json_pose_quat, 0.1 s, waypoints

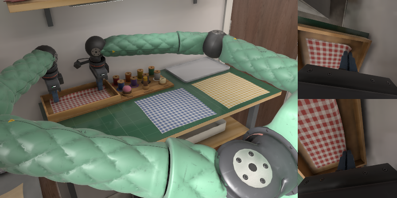R 860 283 33, 19 0 -98, 98 -2 19, 2. L 862 481 34, 19 -1 -98, 98 -2 19, 2. Base. Camera -142 564 574, 75 -40 -52, -49 -87 -4
{"right": {"position": [0.860, 0.283, 0.033], "rotation": [0.068, 0.710, 0.698, 0.068], "gripper": 0.002}, "left": {"position": [0.862, 0.481, 0.034], "rotation": [0.070, 0.710, 0.698, 0.066], "gripper": 0.002}, "base": [0.000, 0.000, 0.000]}

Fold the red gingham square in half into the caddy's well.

{"right": {"position": [0.860, 0.284, 0.033], "rotation": [0.065, 0.710, 0.698, 0.065], "gripper": 0.022}, "left": {"position": [0.862, 0.482, 0.034], "rotation": [0.063, 0.710, 0.698, 0.062], "gripper": 0.022}}
